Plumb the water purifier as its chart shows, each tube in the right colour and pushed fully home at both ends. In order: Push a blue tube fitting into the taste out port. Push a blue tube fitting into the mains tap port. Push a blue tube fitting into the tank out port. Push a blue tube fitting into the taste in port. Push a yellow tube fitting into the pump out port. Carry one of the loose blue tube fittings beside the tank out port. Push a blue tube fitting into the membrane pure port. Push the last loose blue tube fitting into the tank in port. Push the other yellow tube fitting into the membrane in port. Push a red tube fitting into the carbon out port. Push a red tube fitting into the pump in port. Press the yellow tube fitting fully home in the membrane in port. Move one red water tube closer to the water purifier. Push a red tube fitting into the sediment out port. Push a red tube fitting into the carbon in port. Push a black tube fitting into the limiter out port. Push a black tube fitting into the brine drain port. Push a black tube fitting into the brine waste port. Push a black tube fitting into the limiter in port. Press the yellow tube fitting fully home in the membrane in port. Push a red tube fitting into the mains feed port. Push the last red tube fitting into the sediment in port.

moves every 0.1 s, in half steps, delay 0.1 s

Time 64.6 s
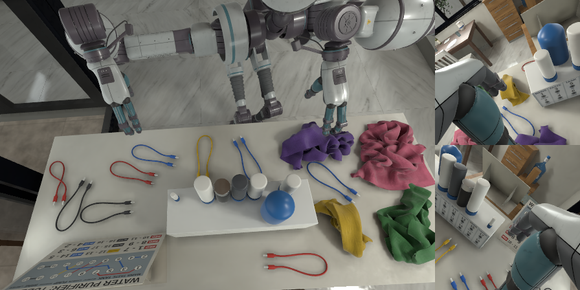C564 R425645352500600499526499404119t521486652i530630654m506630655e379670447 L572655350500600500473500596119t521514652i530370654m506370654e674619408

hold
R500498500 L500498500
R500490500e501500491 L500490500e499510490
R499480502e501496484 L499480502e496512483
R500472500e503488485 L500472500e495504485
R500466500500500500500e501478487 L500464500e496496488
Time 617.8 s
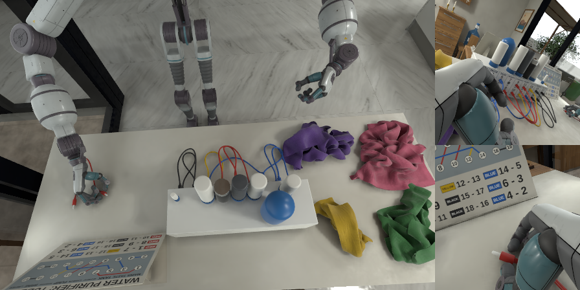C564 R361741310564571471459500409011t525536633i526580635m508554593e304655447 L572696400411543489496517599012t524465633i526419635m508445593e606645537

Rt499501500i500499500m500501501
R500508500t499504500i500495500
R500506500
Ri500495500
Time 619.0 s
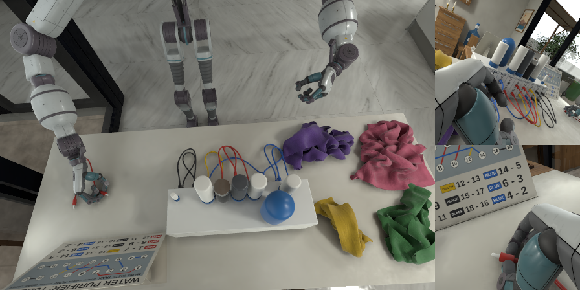C564 R362741310564571471459500409000t525541633i529570635m508555590e304655447 L572695400411543489496517598012t524465633i526419635m508445593e606645537

Rm500500496
Rt503522489i503480488m501500496
Rm501500496
Rm500500496
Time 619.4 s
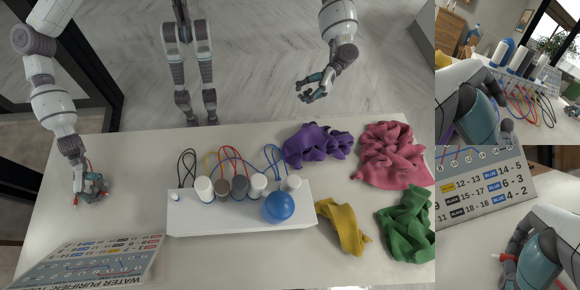C564 R362741310564571471459500409000t524542632i528569635m509555586e304655447 L572695400411543489496517598012t524465633i526419635m508445593e606645537

hold
Rm500500496
hold
hold
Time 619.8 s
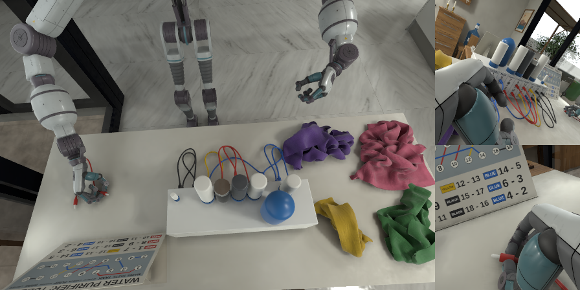C564 R361741310564571471459500409000t524542632i528569635m509555582e304655447 L572695400411543489496517598012t524465633i526419635m508445593e606645537

Rm500501498
hold
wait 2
R500494500
R499482502
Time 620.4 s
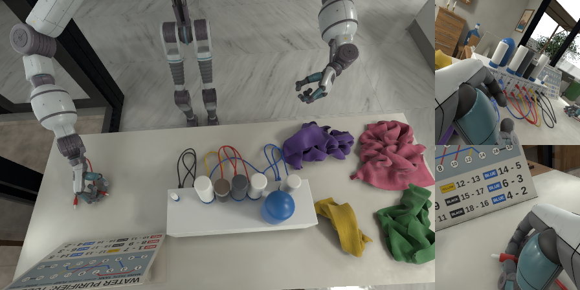C564 R362741310564571471459500409000t524542633i528569635m509556578e303654447 L572696400411543489496517599012t524465633i526419635m508445593e606645537

R500464500t503521490i504481489
R502454501t503517492i503485491m500500499
R502444501t502513494i502488493m500501498
R503436502t502510496i502490495m500500499e478468508
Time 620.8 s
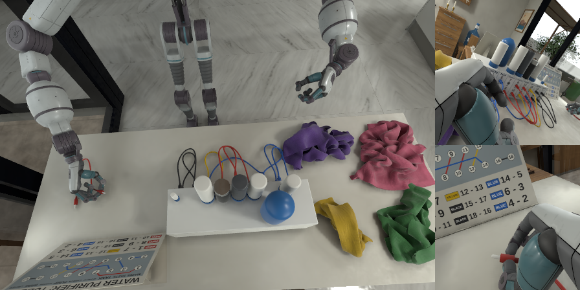C564 R362731310564571471459500409001t523542633i527570635m509556577e300651449 L572695400411543489496517598012t524465633i526419635m508445593e606645537

R507424504500502500500e476466511
R510414506t502512495i502489494m500499501
R517408511501502498500
R523402512499504497500t503514493i503487492m500500501
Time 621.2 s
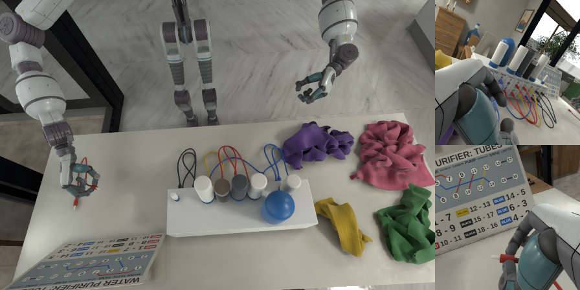C564 R364713311564571470457500410001t523542633i527570636m509556578e295644452 L572695400411543489496517598012t524465633i526419635m508445593e606645537

R526398515498506499500t504516492i503485491
R531398515500506500500t504518491i503483490
R534400517501508498500t504520490i502482489e486472507
R537402519499508497500t504523488i501480488e488472504
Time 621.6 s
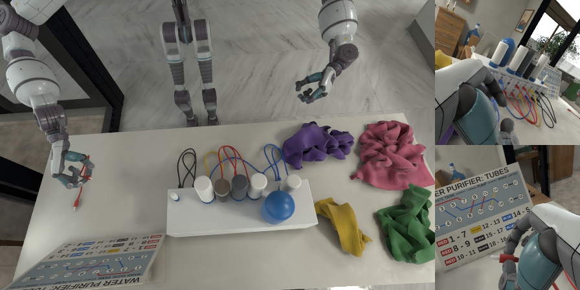C564 R369694314563570466453499412000t523542633i530569635m509556578e292641455 L572695400410543489496517598012t524465633i526419635m508445593e606645537

R539402520499508497500t505523488e490476501
R539402520499508497500i504481488e495480497
R544406524498508499500e498484492
R551408528498508499500
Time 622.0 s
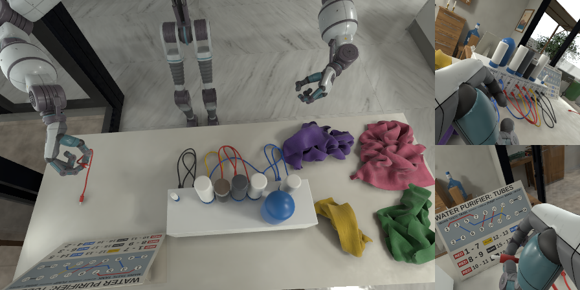C564 R377673318562568461447500415000t523542633i528569635m509556578e290636455 L572695400411543489496517598012t524465633i526419635m508445593e606645537

R558420535501510498500
R564422537499510497500
R570432543498510499500
R575440546500510500500e524506463
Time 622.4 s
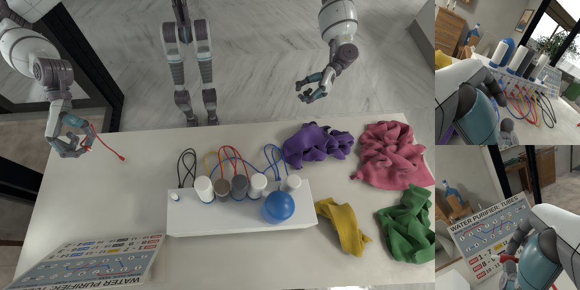C564 R392653327559567455440499420000t523542633i528569635m509556578e292635451 L572695400411543489496517599012t524465633i526419635m508445593e606645537

R581450552501510498500e531512456
R582458553499510497500e537518450
R582472553498510499500e545526445
R577472550498510499500e550526444
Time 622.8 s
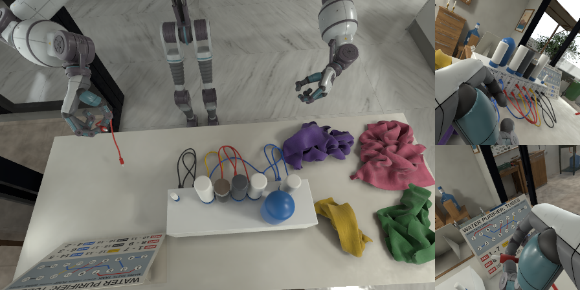C564 R408644338556565449433500425000t523542633i528569635m509556578e300639441 L572696400411543489496517599012t524465633i526419635m508445593e606645537

R571476545500508500500e552522445
R562482540500506500500e551520450
R555484533500506500500e548516455
R545488526500506500500e542512460
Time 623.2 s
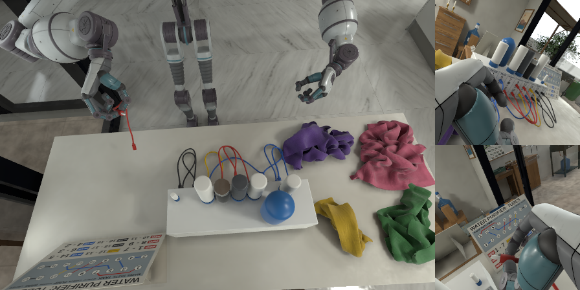C564 R420639346554564446430499429000t523542633i528569635m509556578e307643433 L572696400411543489496517599012t524465633i526419635m508445593e606645537

R536492521
R528496516503502499500t506521488i504482489
R515494510t506519490i503484491
R505498503500500500500t505515492i502488493m500500499
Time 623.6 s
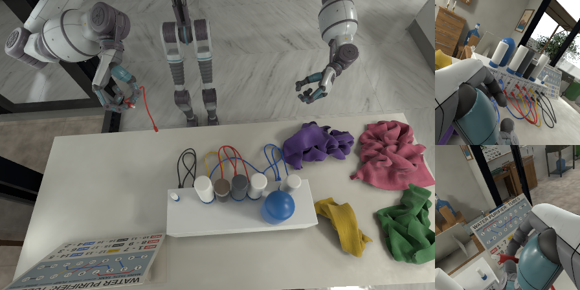C564 R427637350553564445428500431000t523542633i527569635m509556578e316645426 L572695400411543489496517598012t524465633i526419635m508445593e606645537

Rt504511495i502491496
hold
Ri502491495
hold
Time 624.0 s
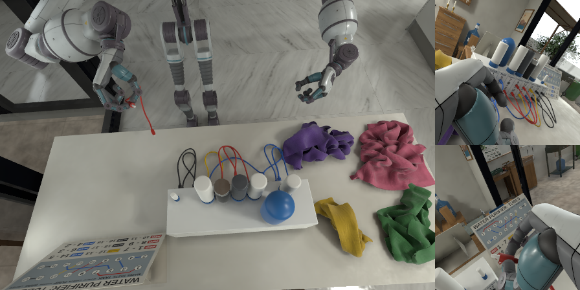C564 R427637350553564444428500431001t525542633i528570636m509556577e315645426 L572695400411543489496517598012t524465633i526419635m508445593e606645537

hold
hold
B500501500
Rm500500501 B500504500
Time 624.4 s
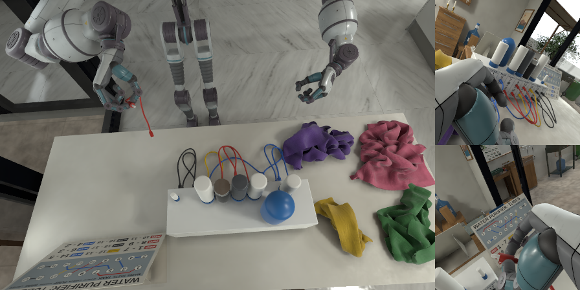C564 R427637350553564445428500431001t525542633i528570636m509556577e316645426 L572695400411543489496517599012t524465633i526419635m508445593e606645537

B499507500
B499511500
B499515500
B499519500
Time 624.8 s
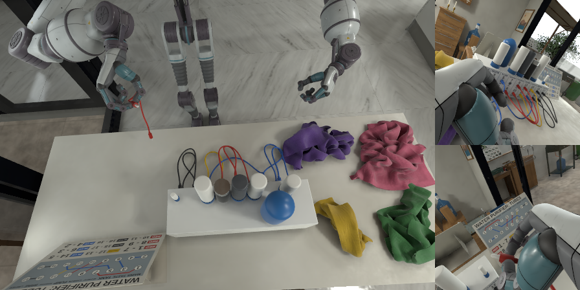C564 R430638351553564445428500431001t525542633i528570636m509556578e318645426 L575695400411543489496517599012t524465633i526419635m508445593e609645538

B498521500
B498524500
B498527500
B498530500
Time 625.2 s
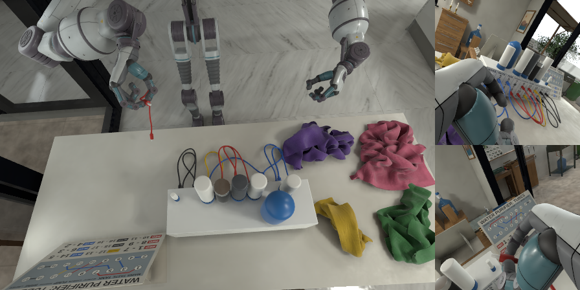C564 R440638352553564445428500431001t525542633i528570636m509556578e327645427 L585695402411543489496517599012t524465633i526419635m508445593e618645539

B498532500
B498534501
B497535501
B497537500
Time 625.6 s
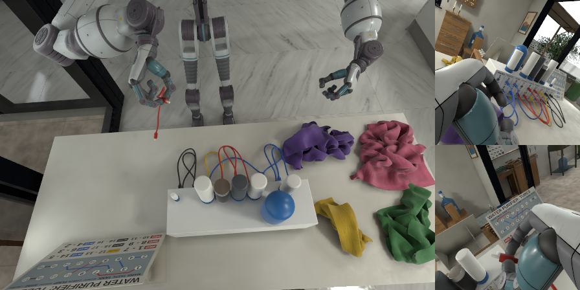C564 R454638353553564445428500431001t525542633i528570636m509556578e341645429 L599695403411543489496517598012t524465633i526419635m508445593e631645540

B497538500
B497539500
B497539500
B497539500
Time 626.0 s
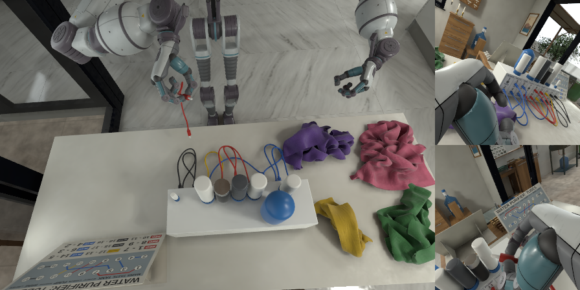C564 R470637356553564445428500431001t525542633i528570636m509556578e357645431 L615695405411543489496517598012t524465633i526419635m508445593e647645543

B497539500
B497539500
B497538500
B497537500
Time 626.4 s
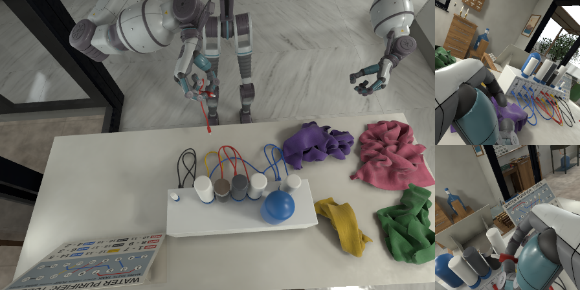C564 R487637358553564445428500431001t525542633i528570636m509556578e373645433 L632695407411543489496517598012t524465633i526419635m508445593e664645545

B498536500
B498534500
B498531501
B498529501
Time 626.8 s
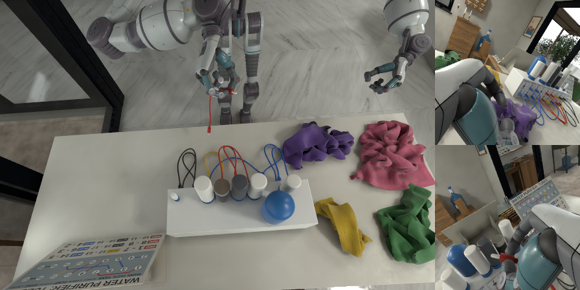C564 R504638359553564445428500431001t525542633i528570636m509556578e392645435 L649696409411543489496517598012t524465633i526419635m508445593e683645547

B498526500
B498523500
B498520500
B498518500
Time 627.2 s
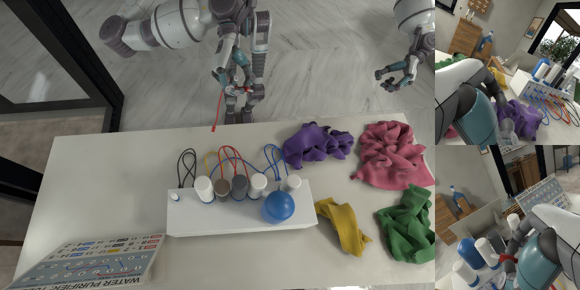C564 R514637361553564445428500431001t525542633i528570636m509556578e402645436 L659696411411543489495517598012t524465633i526419635m508445593e693645548

B499514500
B500511500
B500507500
hold
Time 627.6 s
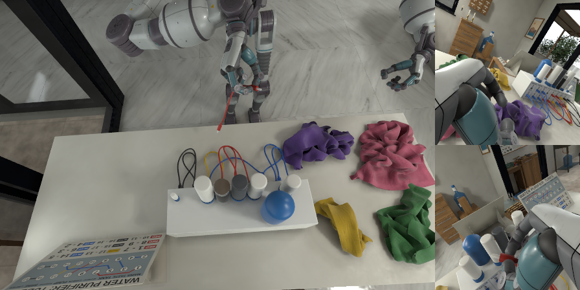C564 R519637361553564445428500431001t525542633i528570636m509556578e407645436 L664696411411543489495517598012t524465633i526419635m508445593e697645549

hold
hold
hold
hold
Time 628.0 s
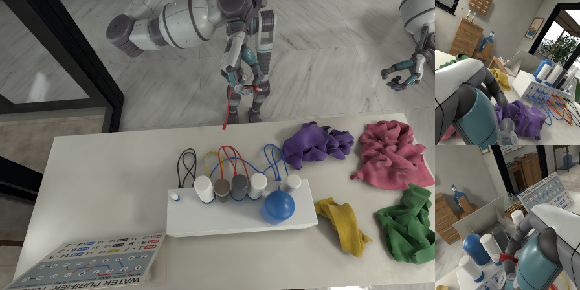C564 R519637361553564445428500431001t525542633i528570636m509556578e407645436 L664695411411543489496517598012t524465633i526419635m508445593e698645549

hold
hold
hold
hold
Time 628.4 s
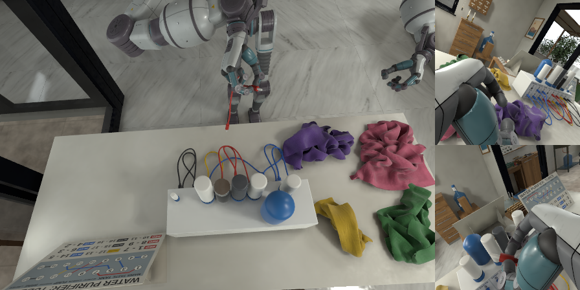C564 R519637361553564445428500431001t525542633i528570636m509556578e407645436 L664696411411543489495517598012t524465633i526419635m508445593e698645549

hold
hold
hold
hold
